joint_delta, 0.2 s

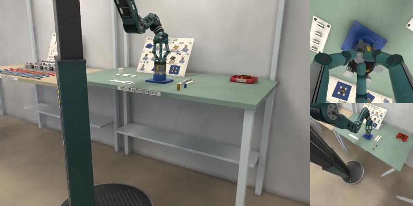R joints -47 34 70 -42 -109 -90, 450 296 1001, 1 -1 -100, -57 82 -1, 14, tips 0 -19 152, 11 6 149, -13 7 150. Torso joints 826. Base. Camera -228 -1204 1166, 38 89 -26, 92 -39 0

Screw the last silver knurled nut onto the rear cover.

R503503499501498499494t500499500i499500500m500500501 B500500500
